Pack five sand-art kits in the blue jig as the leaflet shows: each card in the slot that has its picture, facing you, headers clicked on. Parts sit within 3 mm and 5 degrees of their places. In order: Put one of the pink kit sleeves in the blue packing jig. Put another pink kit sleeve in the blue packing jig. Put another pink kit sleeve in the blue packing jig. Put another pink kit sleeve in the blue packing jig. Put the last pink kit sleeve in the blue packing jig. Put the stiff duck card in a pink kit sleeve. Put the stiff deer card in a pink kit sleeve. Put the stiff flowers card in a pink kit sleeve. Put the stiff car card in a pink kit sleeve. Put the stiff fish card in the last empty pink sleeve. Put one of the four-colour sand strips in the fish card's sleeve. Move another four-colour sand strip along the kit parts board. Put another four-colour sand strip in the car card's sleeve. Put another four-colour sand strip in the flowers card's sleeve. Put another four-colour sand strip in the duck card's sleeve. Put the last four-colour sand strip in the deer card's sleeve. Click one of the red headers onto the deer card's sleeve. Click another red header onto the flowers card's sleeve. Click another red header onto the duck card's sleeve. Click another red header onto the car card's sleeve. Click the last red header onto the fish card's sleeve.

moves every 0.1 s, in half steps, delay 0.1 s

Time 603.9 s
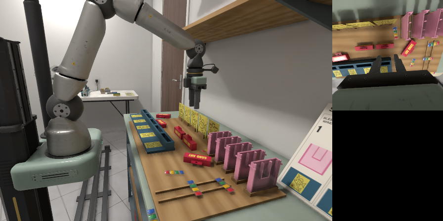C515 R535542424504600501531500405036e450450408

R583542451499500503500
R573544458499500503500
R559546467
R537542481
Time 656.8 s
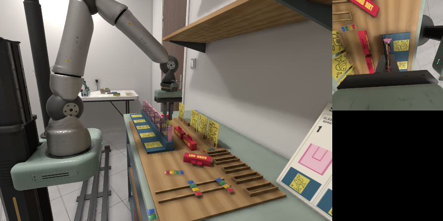C515 R505555428500600500405500468014e433445412

R524452537
R538466563
R552484585498502501507
R562500600
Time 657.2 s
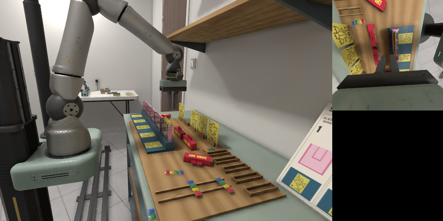C515 R512546438500600500405500468018e433445414

R564508604
R563512602
R565514601
R560520592
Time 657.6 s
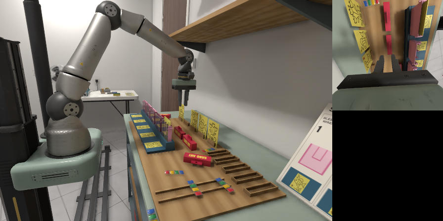C515 R528548464499600499405499469021e449457434

R550526577502502499500
R532530550
R516532525
R505520508
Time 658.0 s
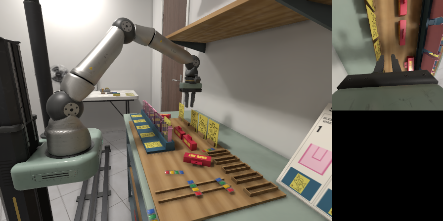C515 R535553475499600499405499470021e457465441

hold
hold
R520500506
R538504511
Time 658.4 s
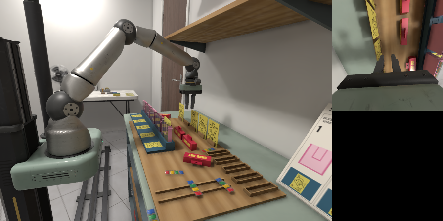C515 R536555476500600500405500470021e458466442

R540516510
R530524509
R516532506
R504532502
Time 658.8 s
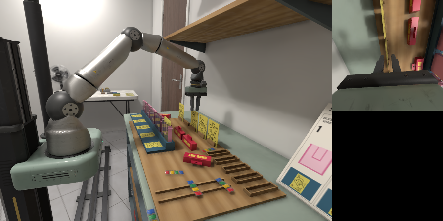C515 R544559479500600500405500470021e464472445

R498520501
R500506500
hold
hold
R500500500500500500480
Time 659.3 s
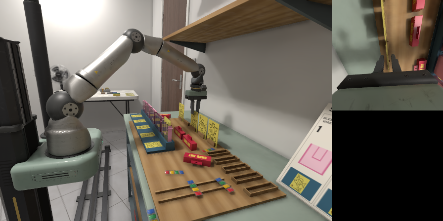C515 R544562479500600500405500470021e465474446

hold
hold
hold
hold
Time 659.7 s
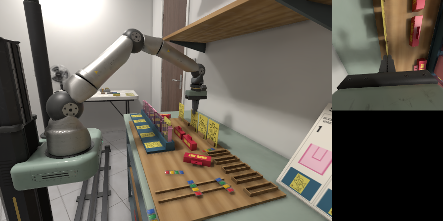C515 R544562479500600500405500470000e465474446

hold
R500476500
R500452500
R494432499
R485428495
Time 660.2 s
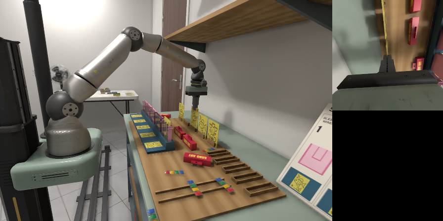C515 R544555479500600500405500470000e464472445

R462436486
R439450475499500498500
R418458462501498497500
R404460450502498496500
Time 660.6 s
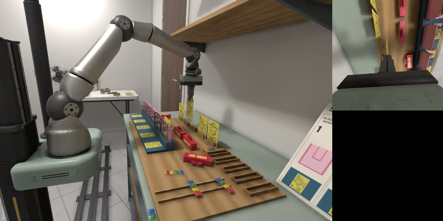C515 R533542475501600500405501469000e455463440

R398460445501500494500
R398462445501498494500
R403464446
R411464450
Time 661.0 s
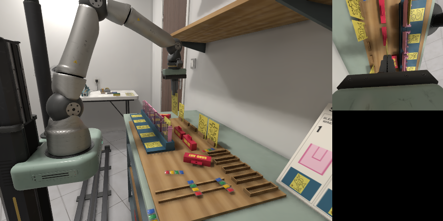C515 R511534463505600502405506468000e435448423

R430474465498500504500
R449486476495500508500
R472508490497500509500
R487524494
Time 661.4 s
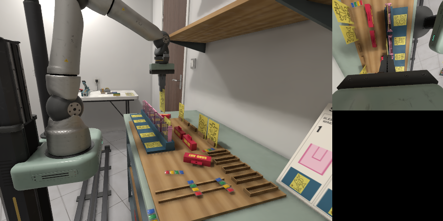C515 R497529455502600501405502468000e424443408

R497520499
hold
hold
hold
R499504498
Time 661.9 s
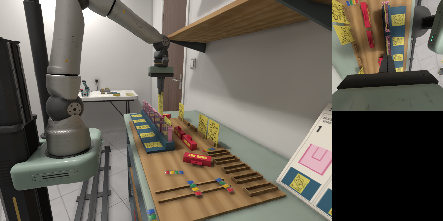C515 R496532455501600500405501468000e424443409

R499508498498500501500
R500512500
R501516502
R500522500
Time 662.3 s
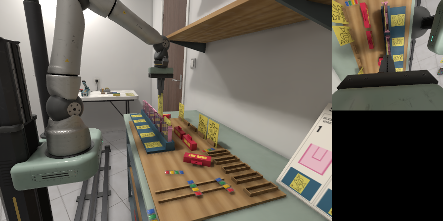C515 R496534455500600499405500468000e425443410

R500526500
R502536499
R502546499
R500552500
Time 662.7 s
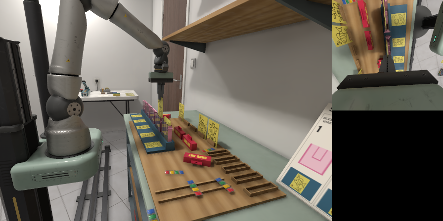C515 R496542455500600499405500468000e427444413

R500554500
R500552500
R500546500
R500536500
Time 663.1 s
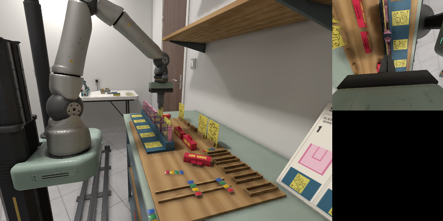C515 R496552455500600499405500468000e430445417

R500528500
R500514500e501504513
R500504500
hold
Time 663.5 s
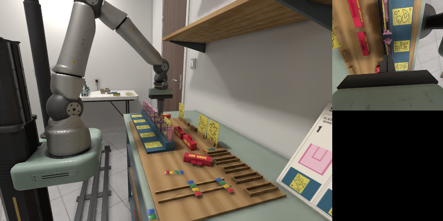C515 R496558455500600499405500468000e432447421

hold
R500500500500500500513
hold
hold
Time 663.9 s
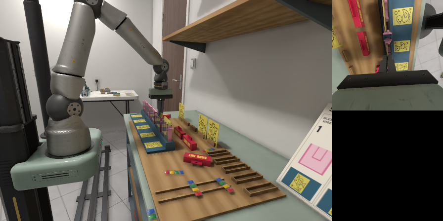C515 R496558455500600500405500468014e431447421

hold
R500496500
R500478500
R503456498
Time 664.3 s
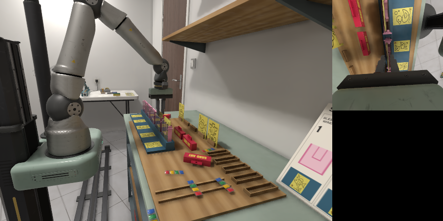C515 R496558455500600499405500468014e431447421

R524446489
R550446477500502500507
R580454465
R601468457
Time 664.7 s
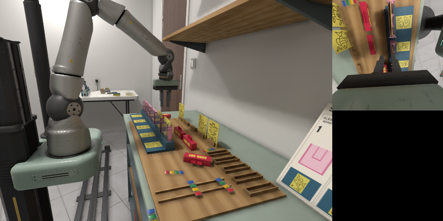C515 R504546452500600500405500468021e430445417

R612484452500502500500
R612496449
R614506448
R612516449502502499500
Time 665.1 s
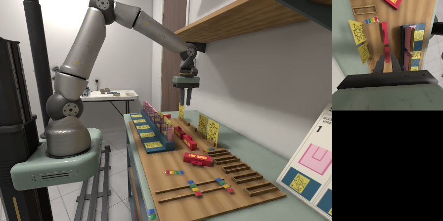C515 R528543441500600500405500469021e443451423

R599532455
R582546464
R551550479
R521542491
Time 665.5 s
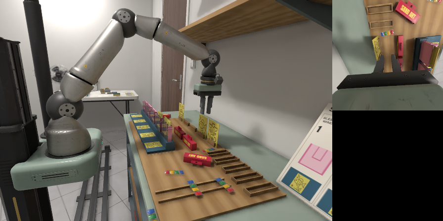C515 R549552431500600501405500470021e464462427

R503524498
R500508500499502498500
hold
hold
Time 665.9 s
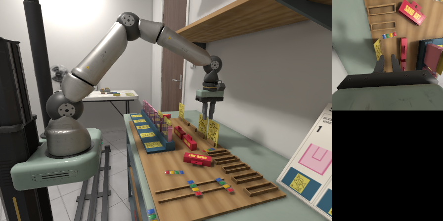C515 R550555431501600500404501471021e465463427

R520500506
R539504513500498500500
R540516514
R531524511
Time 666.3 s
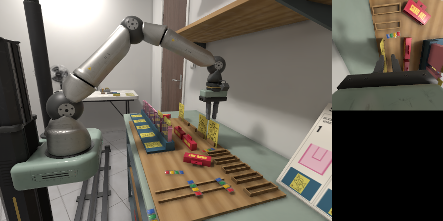C515 R555556432501600500405501470021e469466428

R518530505
R506532501
R500520500
R500508500
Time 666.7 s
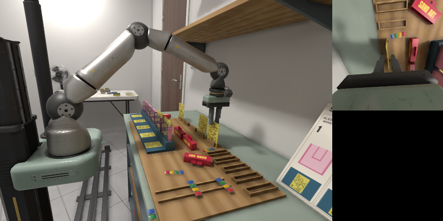C515 R559562433500600500405500470021e474471430

hold
hold
R500498500500500500480
hold
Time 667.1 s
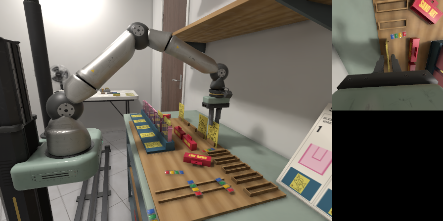C515 R558562433501600500405501470003e474471429

hold
hold
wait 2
R500480500
R500456500
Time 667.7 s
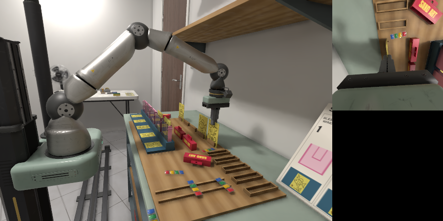C515 R558562433500600500405501470000e474471429

R497438499
R491432497
R474438493
R458454494
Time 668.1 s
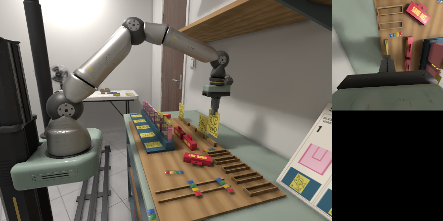C515 R557548433501600500405501470000e470467428

R444468510501500497500
R432476532501500494500
R422480553503498493500
R416482566502498492500
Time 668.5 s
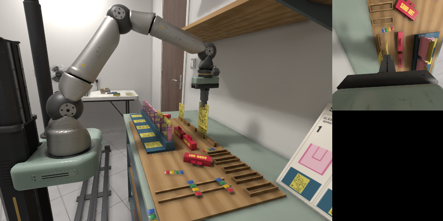C515 R543541437504600501405504470000e457458426

R415480574502500492500
R415480579502500492500
R417482577503498493500
R414482577502498496500
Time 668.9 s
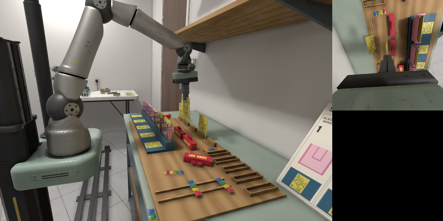C515 R522537456511599503406512469000e437448422

R415480574
R411478572499500503500
R409474568498500508500
R408476564496498512500
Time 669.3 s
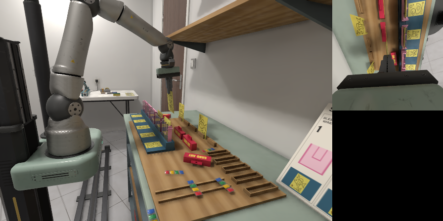C515 R505532470511599503406511469000e429446419

R417484556494498513500
R432494542497500514500
R457510525498500511500
R480522513
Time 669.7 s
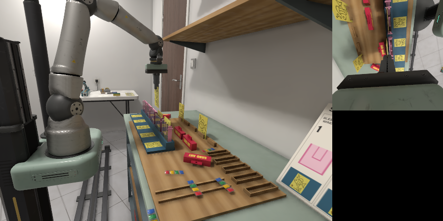C515 R488530481501600500405501468000e426446421

R493518507
hold
hold
hold
R499502498
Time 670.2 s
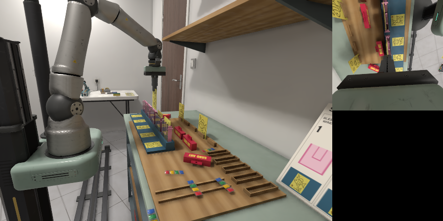C515 R487533482500600500405500468000e426446421

R499506498
R500512500
R500516500
R500522500
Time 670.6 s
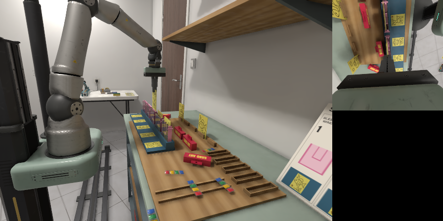C515 R487534482500600500405500468000e426446422

R502528499
R502538499
R500546500
R500550500e504508524
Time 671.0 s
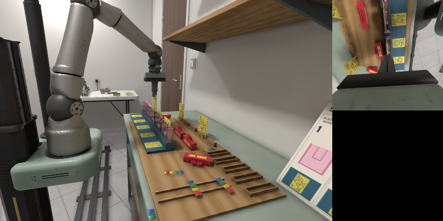C515 R487542482500600500405500468000e427447424

R500554500
R498552501
R500546500
R502536499
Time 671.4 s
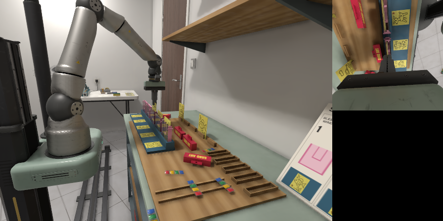C515 R487555482500600500405500468000e429449430

R502528499
R500516500
hold
hold
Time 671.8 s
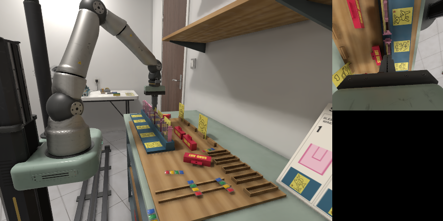C515 R487558482500600500405500468000e430450432

hold
R499500503
R499500503500500500513
hold
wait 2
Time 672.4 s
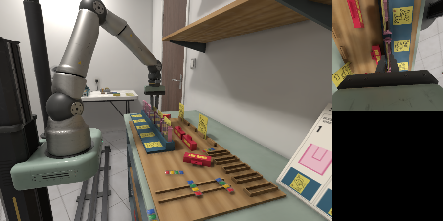C515 R487558482500600500405500468014e430450432

R500496500
R500478500
R501462502
R510458512
R525464527500500500507
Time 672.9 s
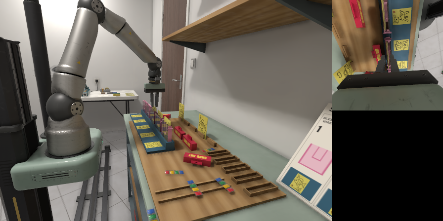C515 R487554483500600500405500468014e429449430

R544480550
R562492570501502502500
R572500582
R576500584
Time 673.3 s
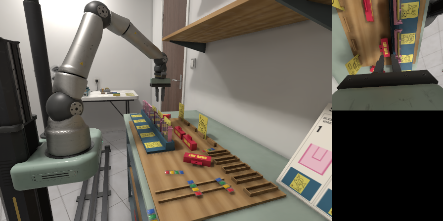C515 R496549493500600500405500468021e434454438

R575502587
R574506585
R566512576502502499500
R555520562
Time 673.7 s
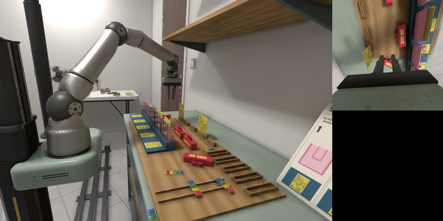C515 R513549512499600500405499469021e447468454

R535526539
R516528518
R506518506
hold
